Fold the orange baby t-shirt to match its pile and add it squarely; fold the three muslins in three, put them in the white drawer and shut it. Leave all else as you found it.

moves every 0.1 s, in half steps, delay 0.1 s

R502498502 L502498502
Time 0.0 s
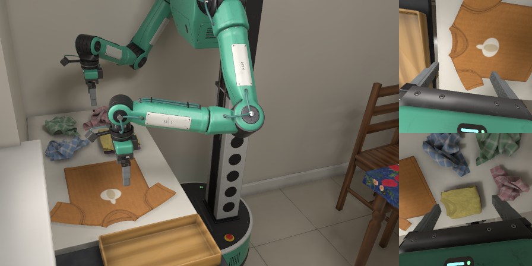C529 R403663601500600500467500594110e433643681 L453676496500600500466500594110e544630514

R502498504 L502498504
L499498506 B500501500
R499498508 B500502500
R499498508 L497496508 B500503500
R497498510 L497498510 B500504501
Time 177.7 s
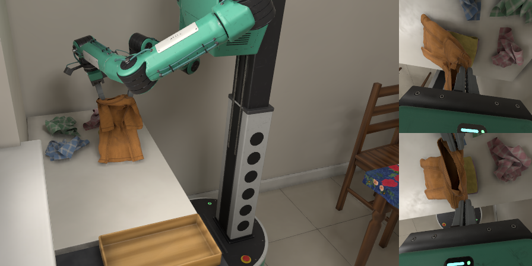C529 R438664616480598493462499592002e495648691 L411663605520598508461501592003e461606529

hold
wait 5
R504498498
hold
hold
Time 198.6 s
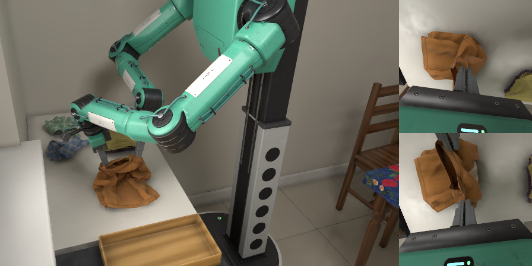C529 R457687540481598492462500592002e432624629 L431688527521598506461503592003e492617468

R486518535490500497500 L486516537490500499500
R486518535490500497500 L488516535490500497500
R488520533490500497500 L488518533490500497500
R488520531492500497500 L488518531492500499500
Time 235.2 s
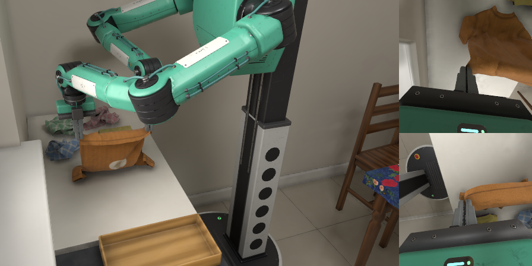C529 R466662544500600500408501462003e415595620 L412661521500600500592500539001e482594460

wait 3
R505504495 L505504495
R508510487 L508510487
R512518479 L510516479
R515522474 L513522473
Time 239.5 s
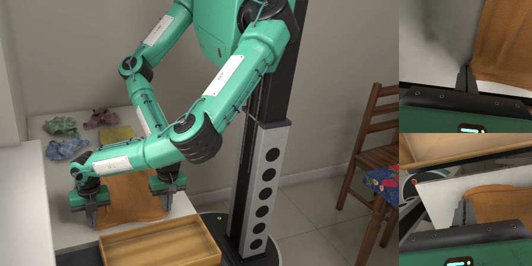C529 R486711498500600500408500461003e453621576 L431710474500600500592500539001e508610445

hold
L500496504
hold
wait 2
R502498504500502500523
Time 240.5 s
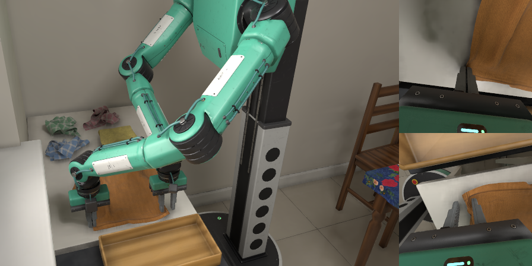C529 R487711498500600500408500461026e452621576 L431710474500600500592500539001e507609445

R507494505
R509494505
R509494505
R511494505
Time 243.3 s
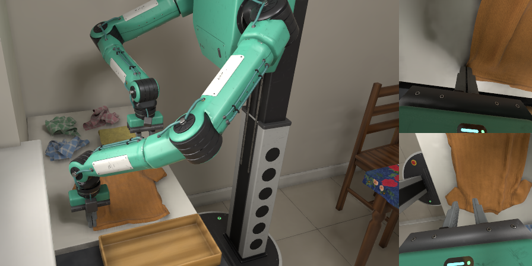C529 R463674532501600500408500461029e420603610 L431710474500600500592500539001e508610445

R441482558e474466569
R439484555
R435486555
R433488553
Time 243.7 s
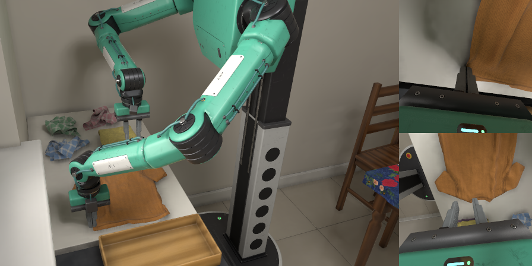C529 R451671544501600500408500461029e415596625 L431710474500600500592500539001e508610445

R434490551
R445494542
R460496532
R480498516
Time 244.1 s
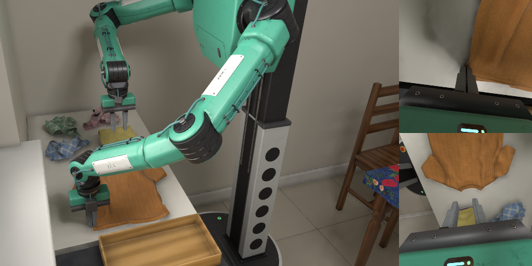C529 R438669554501600500408500461029e413591639 L431710474500600500592500539001e508610445

hold
hold
hold
L500498502500500500517
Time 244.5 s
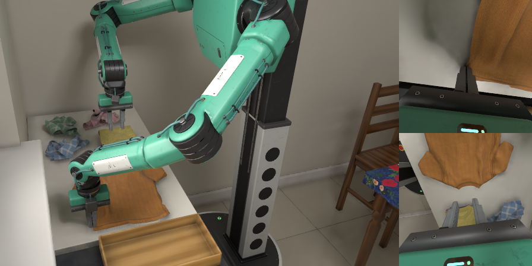C529 R436669555500600500408500461029e413590641 L431710474500600500592500539001e508610445

L498498502
hold
L500498500
L498496500
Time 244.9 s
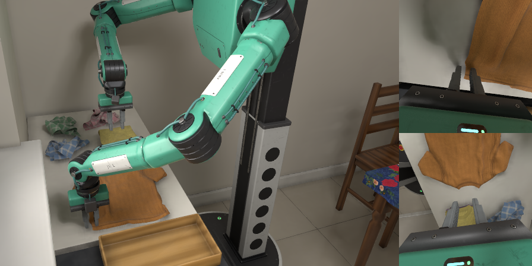C529 R436669555500600500408500461029e413590641 L430710474500600500592500539018e507610446

L494494497
L492492497
L492492497
L492492499
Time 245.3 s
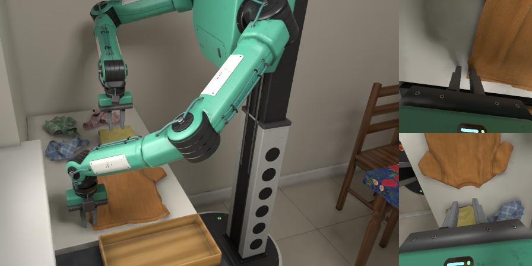C529 R436669555500600500408500461029e413590641 L429709473500600500592500539018e507609446

L492492499500500500503
L493482505
L495468509500500500505
L494462513
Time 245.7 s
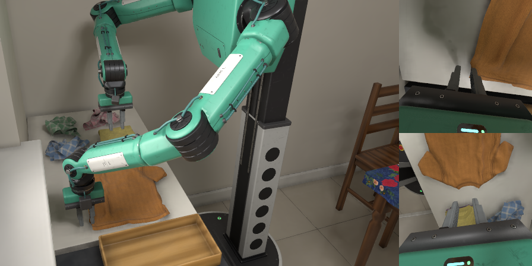C529 R436669555500600500408500461029e413590641 L427707474500600500592500539024e506609446

L496462514500500500504
L497462512
L495464509
L497478508
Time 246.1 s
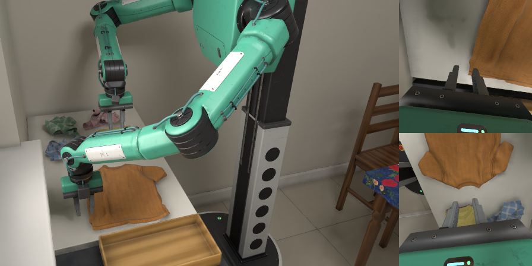C529 R436669555500600500408500461029e413590641 L426699476500600500592500539028e505606444

hold
L502496502
hold
R504500502 L500498502
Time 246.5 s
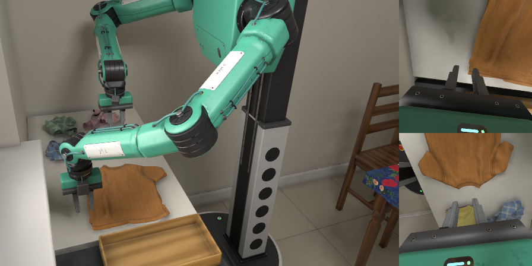C529 R436669555500600500408500461029e413590641 L425697477500600500592500539028e505605444

R520504502 L494496515e485496510
R542510503 L486490535
R566520502 L476486554
R580530503e509532473 L470488569
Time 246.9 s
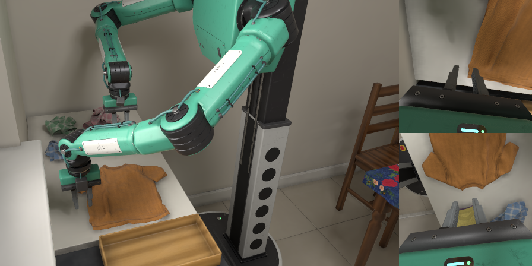C529 R442671555500600500408500461029e414592640 L423696481500600500592500539028e503604445

R585538500 L467490575
R581540497 L467494575
R575544497 L469496575
R569548494 L471498579e455506555
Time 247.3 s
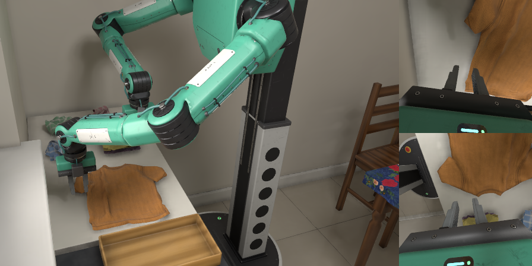C529 R458679554500600500408500461029e417600634 L416695497500600500592500539028e494606454

R563554491 L471504577e455506559
R560560489498498502500 L471512575
R554568488 L471524575
R548570487500500500500 L473532573500500502500
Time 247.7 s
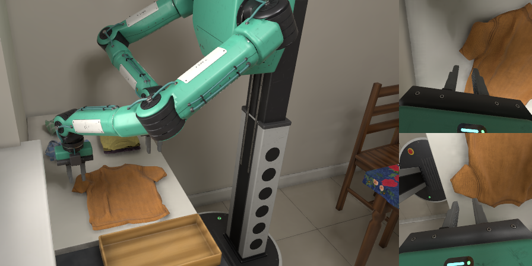C529 R471692552500600500408500461029e422611627 L410697513500600500592500539028e485608466

R538560488 L479532562
R525544491 L485524543
R513524495e509508491 L493514521
L501504508
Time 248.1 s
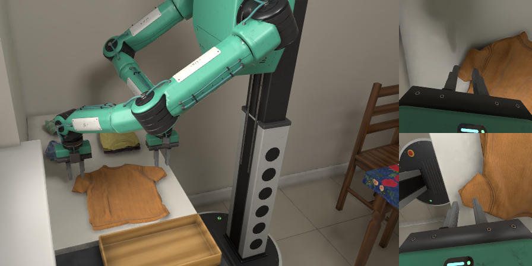C529 R478703550500600500408500461029e429619622 L405703524500600500592500539028e480612480

hold
hold
R502498500
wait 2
L502498498
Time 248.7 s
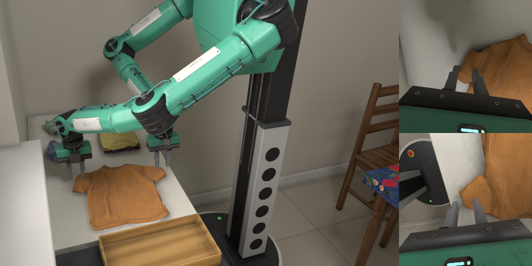C529 R478704550500600500408500461029e429619622 L405703524500600500592500539028e480612481

hold
hold
hold
R502512500 L502510500
R502524502 L502522502
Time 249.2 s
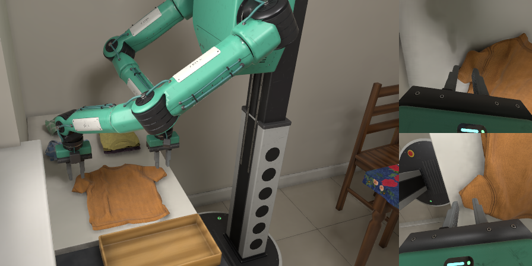C529 R478704550500600500408500461029e429619622 L405703524500600500592500539028e480612481

R502530502 L504528502
R500526502 L504524504
R502518500 L504516502
R502506500498500500500
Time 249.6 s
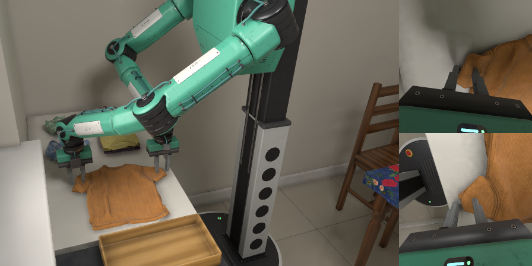C529 R478709550500600500408500461029e431622622 L405709525500600500592500539028e480615484

hold
hold
R502498500
hold
R502502500 L502502500
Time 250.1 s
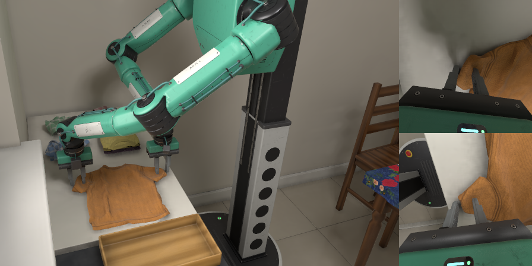C529 R478710550500600499408500461029e431622622 L405710525500600500592500539028e481615485

R502504500 L502504500
R502504500 L502504500
R502504500 L502504500
R502504500 L504504500
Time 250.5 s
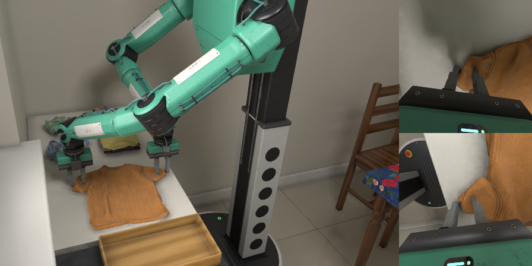C529 R478711550500600499408500461029e431622622 L405711525500600500592500539028e481616485

R502504500
R502504500 L502504500
R500504500500500500493 L502504500500500500493
hold
